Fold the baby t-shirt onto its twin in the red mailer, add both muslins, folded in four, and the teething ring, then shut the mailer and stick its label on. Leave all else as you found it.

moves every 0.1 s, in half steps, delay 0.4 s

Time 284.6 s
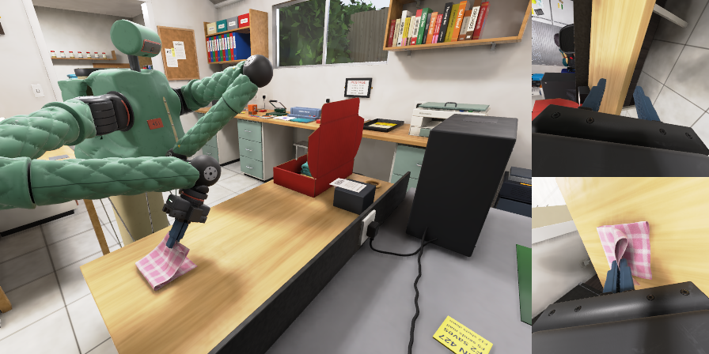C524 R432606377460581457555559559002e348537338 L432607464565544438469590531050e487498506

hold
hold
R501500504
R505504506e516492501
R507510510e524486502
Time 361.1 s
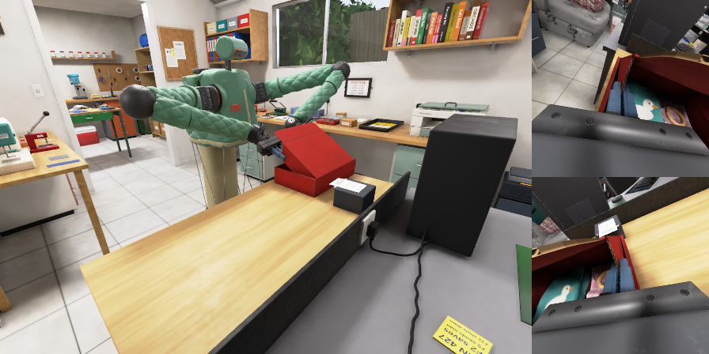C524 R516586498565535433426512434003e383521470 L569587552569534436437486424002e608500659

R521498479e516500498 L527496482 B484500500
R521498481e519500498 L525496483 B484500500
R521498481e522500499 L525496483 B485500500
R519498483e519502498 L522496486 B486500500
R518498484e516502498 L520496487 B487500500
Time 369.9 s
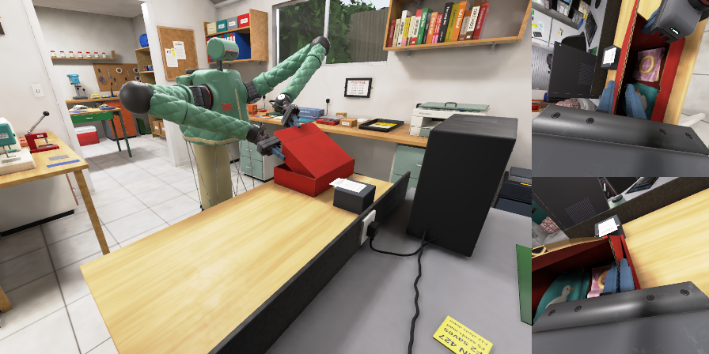C524 R516586498565535433426512434002e376517484 L533564537528548417462585536020e577465668

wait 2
R498496507 L501496504500500500497
R493494513
R486490518 L500498503
R480486523 L498498501500500500497
R471482527e488494501
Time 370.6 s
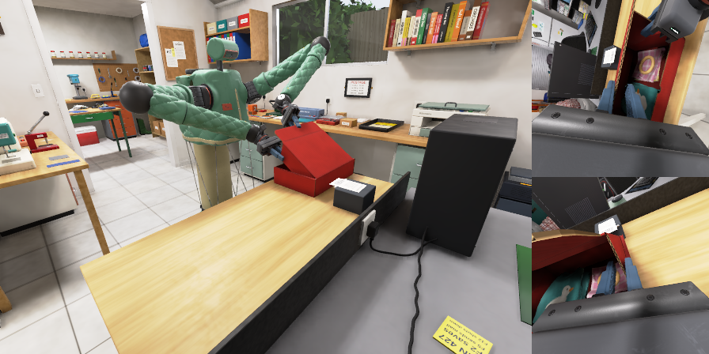C524 R516586498565535433426512434017e376517484 L533564537528548417462585536020e577465668

R463480528 L500498503500500500497
R463480521498498501500
R463480511498496504500 L501498504500500500497
R459480496499492508500
R457482483499488511500e420506514 L500496503500500500497
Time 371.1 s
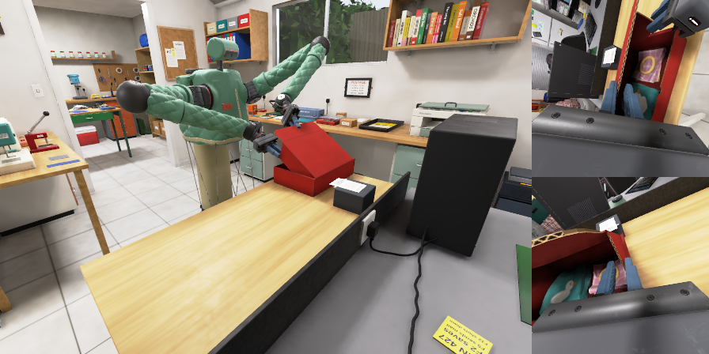C524 R511584503565535433426512434017e373517484 L533564537528548417462585537011e577465668

R450480465499486511500e397518521
R446482456499486511500
R450484458499490511500
R463488468499492508500
R482492483
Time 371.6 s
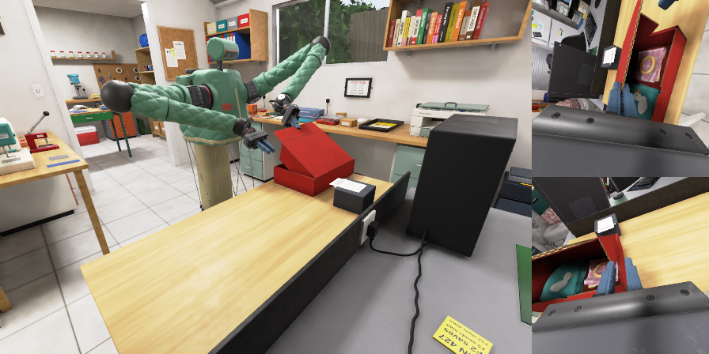C524 R500580502567539437430506429017e357517487 L533564537528549417462585537002e577465668

hold
hold
hold
hold
hold
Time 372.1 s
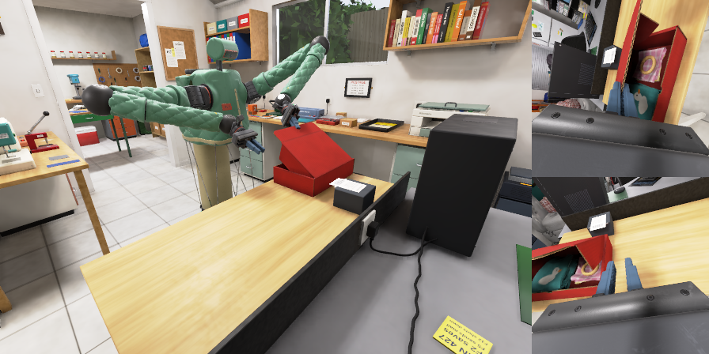C524 R490577494569543442435501424017e336520492 L533564537528549417462585537002e577465668

R498498501
hold
hold
R500496503
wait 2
R497492500499496506540 L500500503497500500500
R498486497499490511540e490498503 L498500504495500496500
R496478495497482515540e479504509 L498502504492500493500
R495474494496478521540 L498502504491500492500
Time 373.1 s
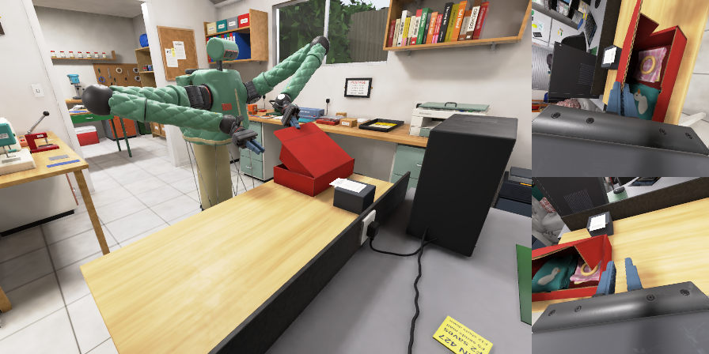C524 R490577493569543442435501424017e335520493 L533564538528549417462585537002e577465668

R497472492497476522529 L498504504491500492500
R500470493497476522500 L498502504490500490500
R501474494496478521500 L498504504490500490500
R502474496497476522500e503484500 L498502504490500490500
R502474496497476522500e509490498 L498502504490500490500
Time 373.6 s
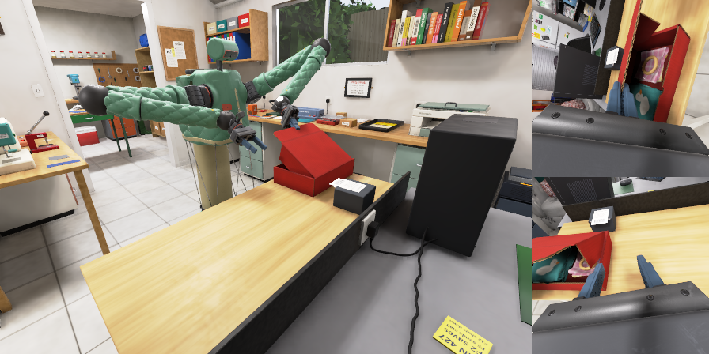C524 R489574492570550449444493417066e330520495 L533565538530544415466588533002e578468667

R502474496497476522500 L498502504490500490500
R505476496496476521500 L500502503490500490500
R506476498495476524500 L500502503490500490500e516544488
R507476500495478524500 L500504503489500489500e523558490
R510476500497476522500 L501502504487500490500e521558491
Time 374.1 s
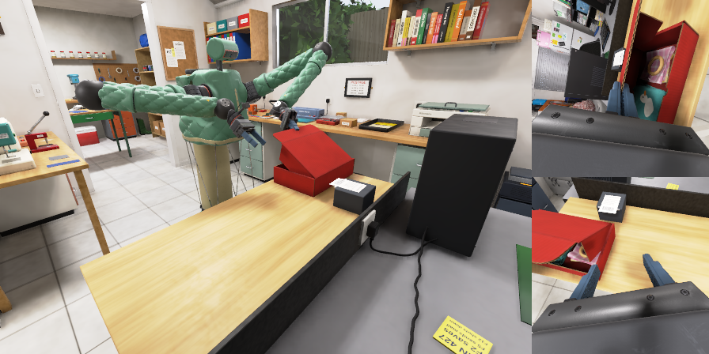C524 R490568490568563463466482408076e328515496 L532566538534534412474593526002e580473665

R514476502497476522500 L501502504487500490500
R518474507497476522500 L497502502487500487500
R523474510496478521500 L497502502487500487500e509544483
R526476511496478521500 L497502502487500487500e517556489
R531476517495476524500 L501502504486500488500e518560494
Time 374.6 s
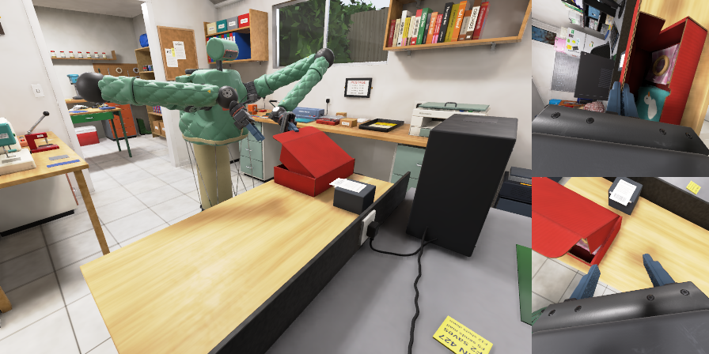C524 R491562488561575474491475404076e332508496 L532567538536524410481597518003e584483663

R533476520495476524500 L501502504486500488500e513556490
R533480523497476522500 L500504503487500487500
R530484523497476522500 L498502501487500487500
R529486525497476522500 L498502501487500487500e509544488
R532490528496478521500 L500504503487500487500e515558496
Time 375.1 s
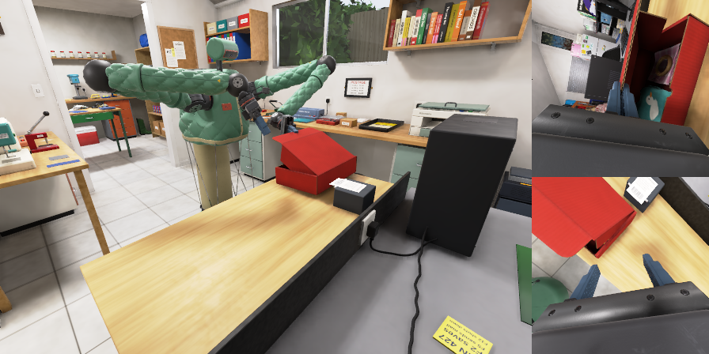C524 R498557490549585484517472405076e345498493 L531569539538512408491599509003e587493662

R535496536496478521500 L501504504483500485500e516570498
R537504542497480520500 L501506504482500483500
R543510550497480520500e594476501 L500508503481500482500
R547516552496482518500e602478505 L500506500480500480500e506560488
R546520553496482518500e602484505 L500506500481500479500e510576500
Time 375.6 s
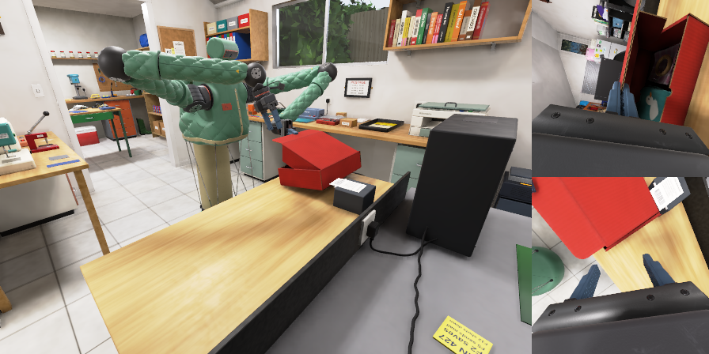C524 R506553496534594491543476413076e362488492 L531571539538499408501600499003e590503660

R544522552498482517500e600490506 L501506502481500479500
R537524542498484514500e588496506 L501508502479500479500e505568496
R527524532499486511500 L500508500477500477500e506576501
R519528525499490508500 L504508499476500475500e503570498
R516528521498494507500e539512498 L506506498476500475500e499562496
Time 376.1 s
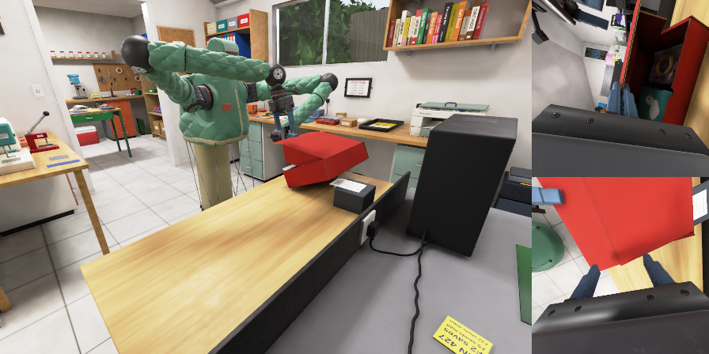C524 R518557508518598493561483423076e384481493 L532573538536479409517597485003e592517659

R511526514498496504500 L504506499479500479500e498558497
R507518510500496503500 L503502500483500485500e500550503
L501498502490500490500
R499500506
hold
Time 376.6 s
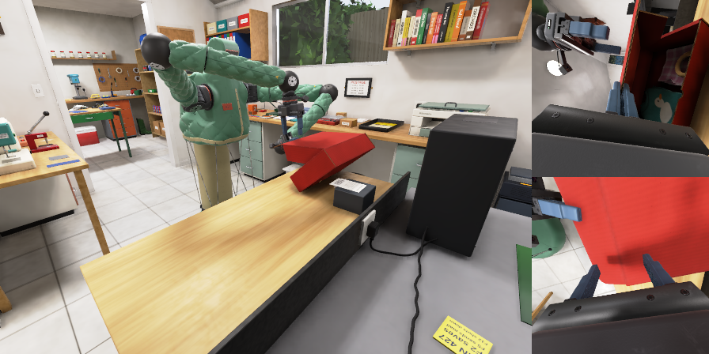C524 R525565515509599493571489430076e399480494 L533576538530457415534588468003e593533659

hold
hold
L500496503
hold
hold
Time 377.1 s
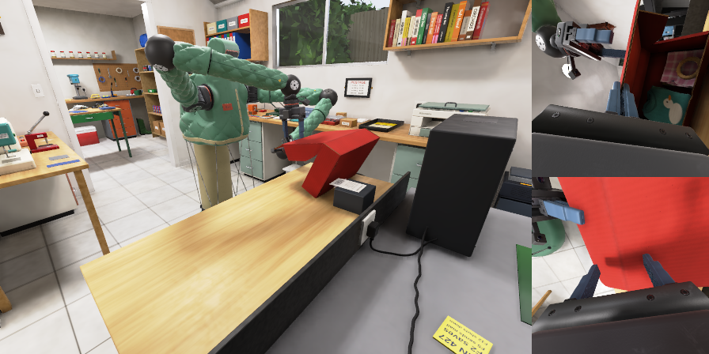C524 R526568516508599493572489431076e402480494 L533577537527450418540584462003e593538660

hold
R500486503
R498474501 L500494503
R497460500 L500492503
R494454499
R493454498e504488505 L498492504
R492460496 L498492504
R490466493 L500490503
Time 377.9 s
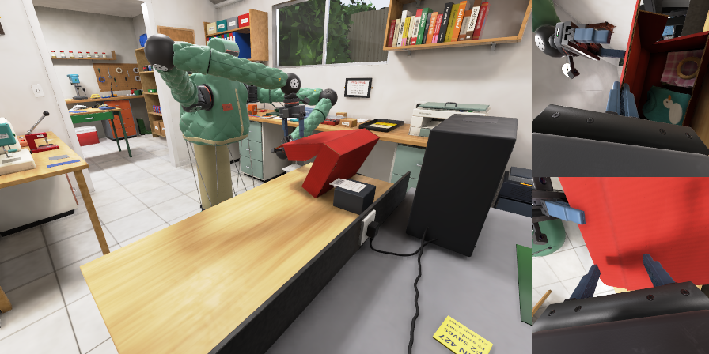C524 R526566516508599493572489431076e401480494 L533577537527450418540584462003e593538660

R484476489
R474480479 L498490501
R464482472 L498490501
R454484462e462510494 L497488502
R446486459e455512494 L498490504
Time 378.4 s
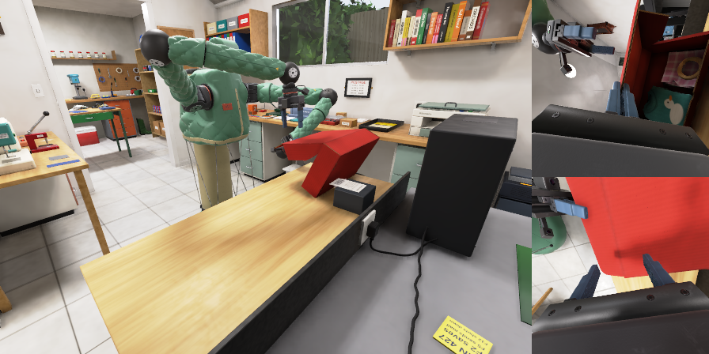C524 R524556515508599493572489432076e397476495 L533576537527450418539584462003e593538660

R440486455e451518492 L500488503
R439488453e448522492 L500490503
R442490454e455520494 L500490503
R444494457 L501490504
R451496462
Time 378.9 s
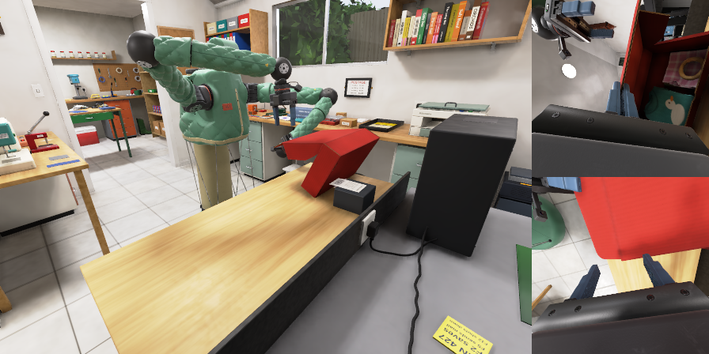C524 R514552506508599493572489431076e385478494 L533575537527450418539584462003e593537660

R454500467 L500490503
R458504472e476514498 L500490503
R459508473e476516498 L500490503
R462510474 L500490503
R463514475 L500490503
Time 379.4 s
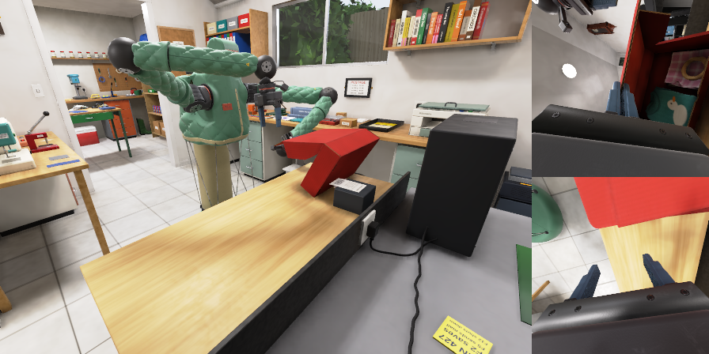C524 R499551494508599493572489431076e368483493 L533574537527450418539584462003e593536661

R470514480 L500490503
R479510489 L500492503
R489502496
hold
hold
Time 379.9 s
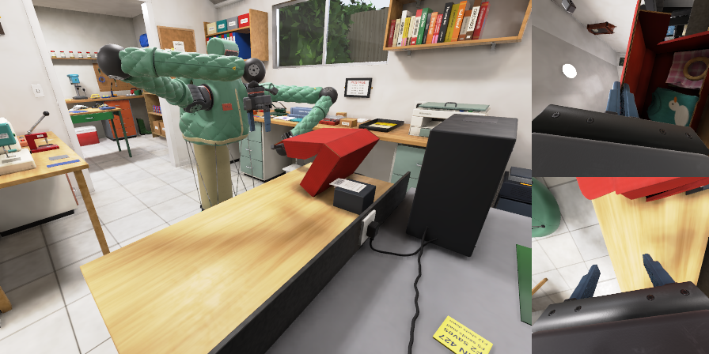C524 R489554486508599493572489431076e358488493 L533572537527450418539584462003e593536661

hold
hold
hold
hold
L498494504
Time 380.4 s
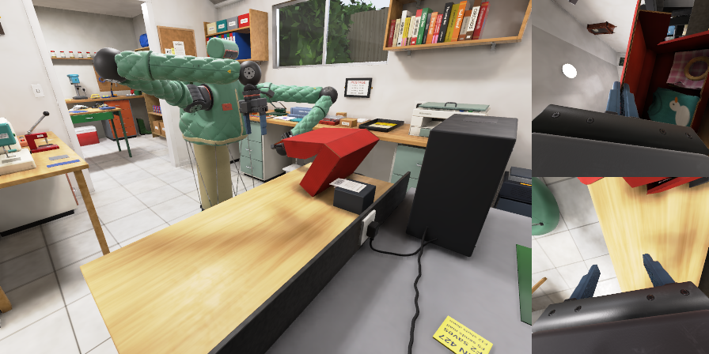C524 R486556484508599493572489431076e355490493 L533572537527450418539584462003e593535661

hold
L500494503
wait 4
L496494505
L495494506
L493492510
L490492513e497502492
L487492515e497502492
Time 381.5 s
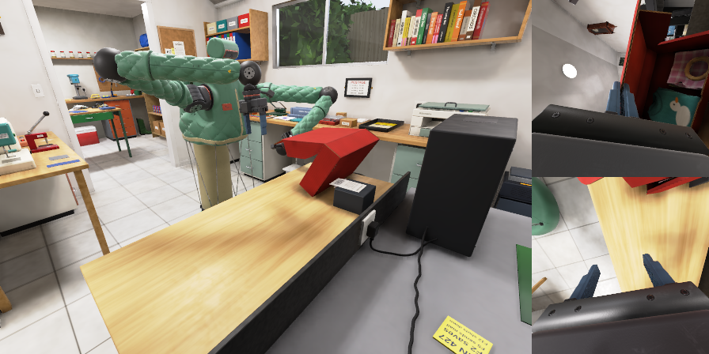C524 R486556484508599493572489431076e355490493 L533572537527450418540584462003e593535661

L485492514498500497500e498504494
L485492514e499504496
L487492515e498502494
L485492517
L483492518
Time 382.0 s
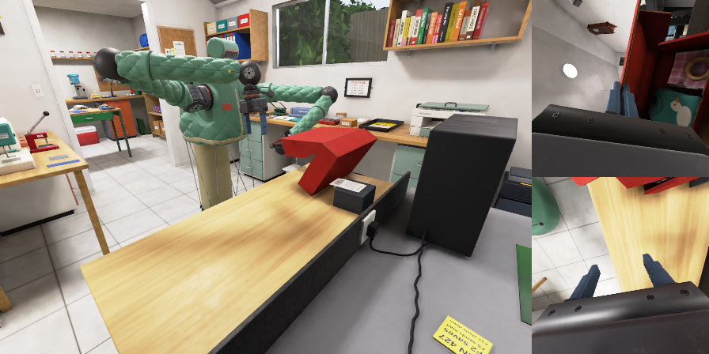C524 R486556484508599493572489431076e355490493 L531571539527450418540584462003e593535662

L483494518
L483492518
L480494520e496506491
L480492520
L485494517
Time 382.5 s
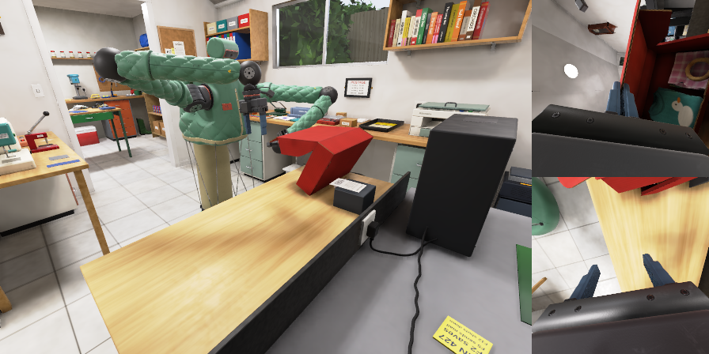C524 R486556484508599493572489431076e355490493 L527570543528450418540584463003e593535662

L487494513
hold
hold
hold
hold
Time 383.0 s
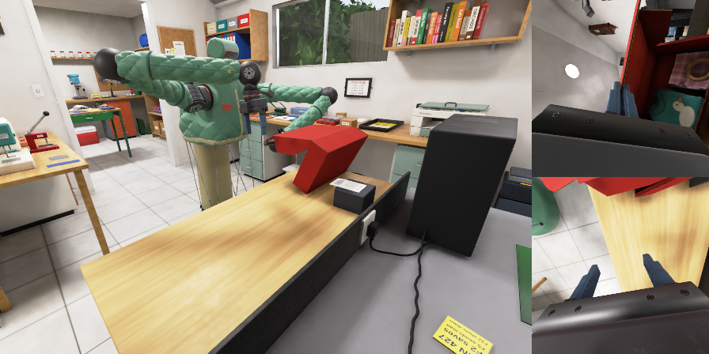C524 R486556483508599493572489431076e355490493 L523570547528450418540584463003e593536662

hold
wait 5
L496494505
L493494510
L488492514
L487492515
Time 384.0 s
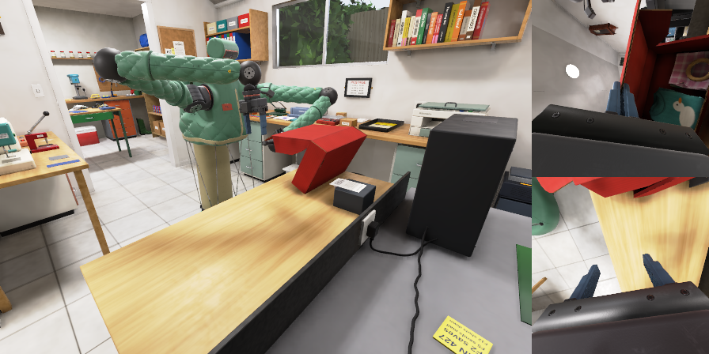C524 R486556484508599493572489431076e355490493 L522570547527450418540584462003e593536662

L485490517
L485490517e499522506
L485492517e501532512
L486492518e501530512
L485494517e499524506
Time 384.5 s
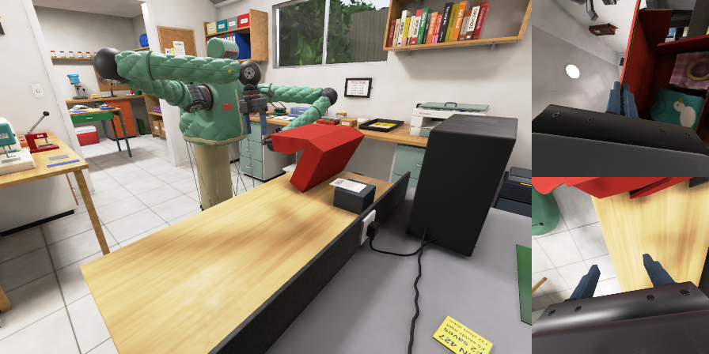C524 R486556484508599493572489431076e355490493 L520569550527450418540584463003e593537662

L484490515e499508498
L482492516
L485492517
L488492514
L491494512
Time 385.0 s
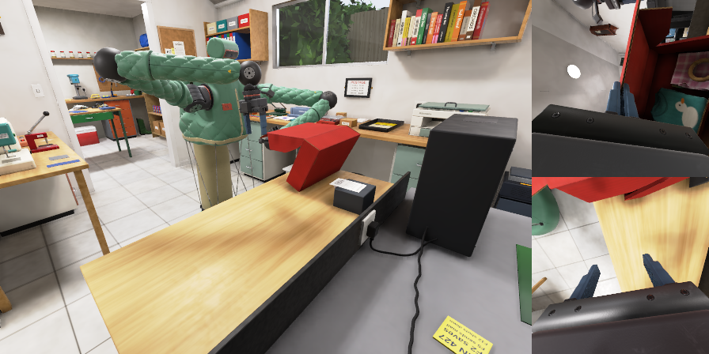C524 R486556484508599493572489431076e355490493 L516568553528450418540584463003e594542665

hold
L498494504
hold
hold
hold
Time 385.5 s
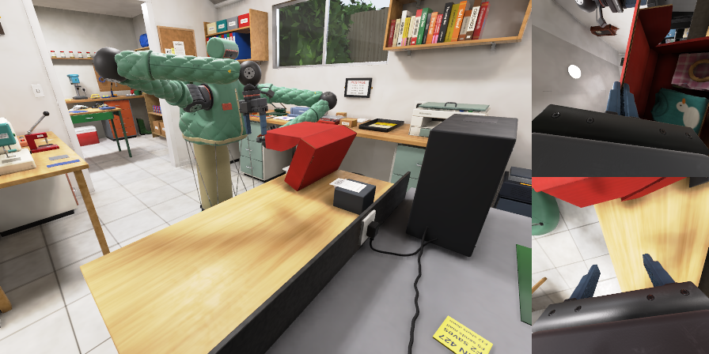C524 R486556484508599493572489431076e355490493 L513567556528450418540584463003e594543665

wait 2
L498494504
L498490504
L498484504
L498480504
L498480504e500488497
L498480504e500488497
L498480504e498486494
L496480505e502488499
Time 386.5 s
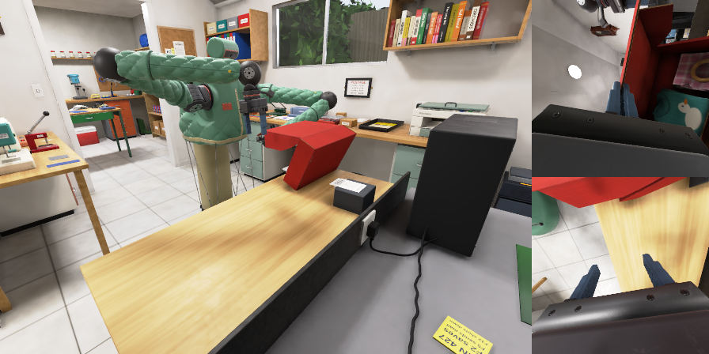C524 R486556484508599493572489431076e355490493 L513566556527450418540584462003e594543665

L496480505
L498480504
L498478504
L498480504
L498480504
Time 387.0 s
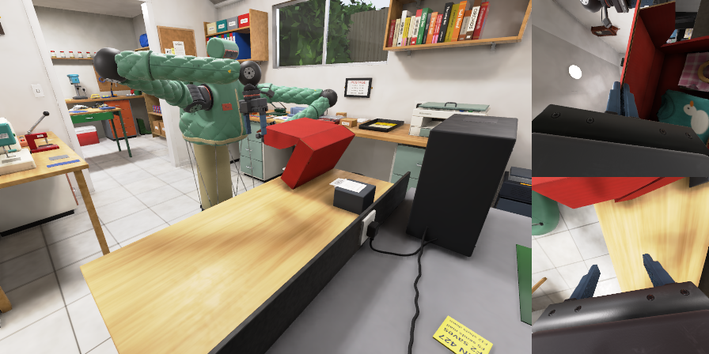C524 R486556483508599493572489431076e355490493 L513562557527450418540584463003e594539665

L498480504
L498484504
L498486504
hold
hold
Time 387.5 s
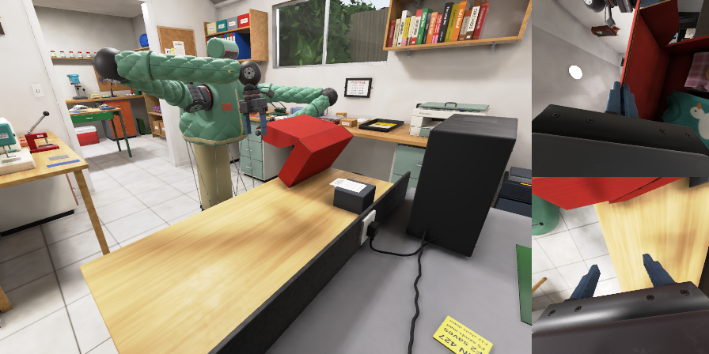C524 R486556484508599493572489431076e355490493 L512557557527450418540584463003e595538666

hold
L500494503495500496500
Le498498494
hold
hold
hold
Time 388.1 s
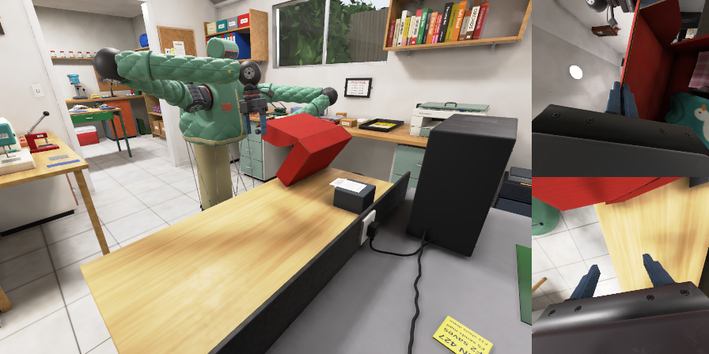C524 R486556484508599493572489431076e355490493 L512556557527450418540584462003e595537666

hold
L500496503496500495500
hold
L498494504
L496492505
L496490505
L496486508
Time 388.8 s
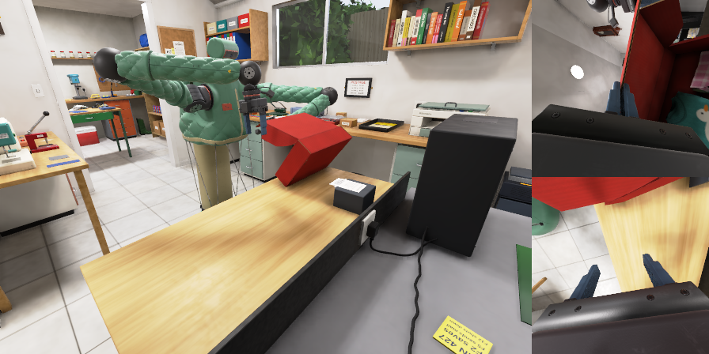C524 R486556484508599493572489431076e355490493 L512556557527449418540583462003e595536666

L496482508
L495482506
L495482506
L493482508e502490499
L494482509e500486497
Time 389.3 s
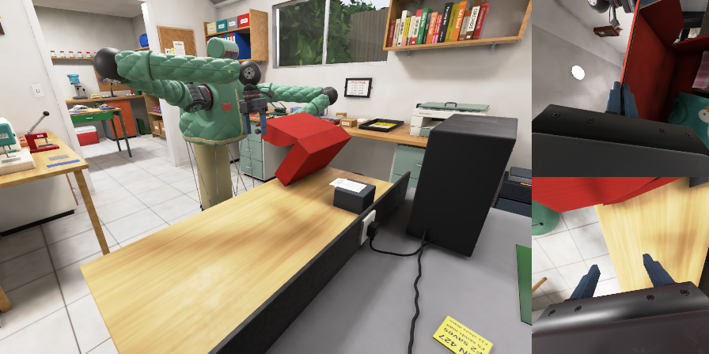C524 R486556484508599493572489431076e355490493 L512555558527449418541583461003e595536666

Re516496498 L493482508
L495482506
L495482506
L496490505
hold
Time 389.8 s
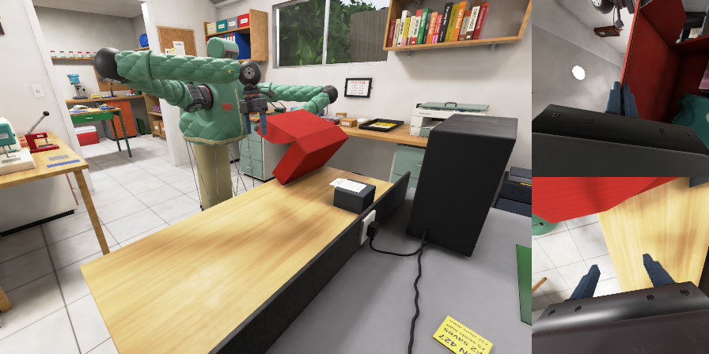C524 R486556484508599493572489431076e355490493 L510551559527449418541583462003e595533666

L500494503
hold
hold
hold
hold
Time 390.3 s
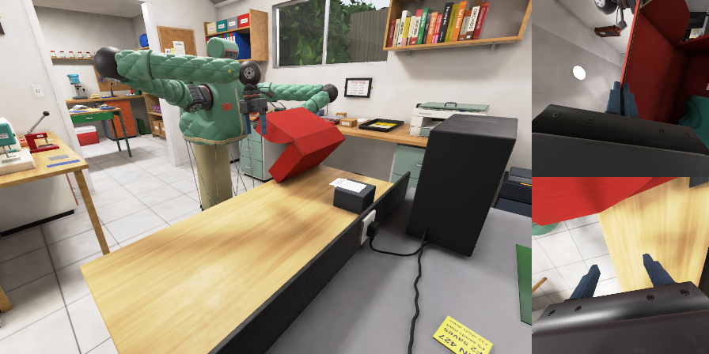C524 R486556484508599493572489431076e355489493 L509549560527449418541583462003e595532666

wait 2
L500496503500500500500
L500496503502500503500
L498496504505500506500
L498494504506500508500
L498494504506500508500
L500494503509500508500
Re515504496 L500494503509500508500e502494506
L500492503507502510500
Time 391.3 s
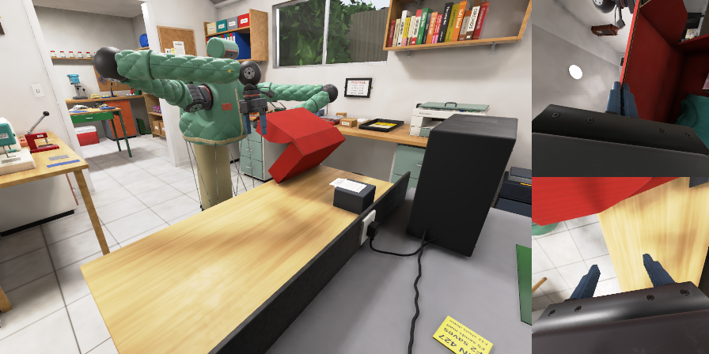C524 R486556484508599493572489431076e355489493 L510549560529452417538585464003e595532666

L501492502507502510500
L503492500509500508500
Re515502496 L505490496509500508500e501488504
L506488495509500511500e502484506
R500498503 L508488494509500511500
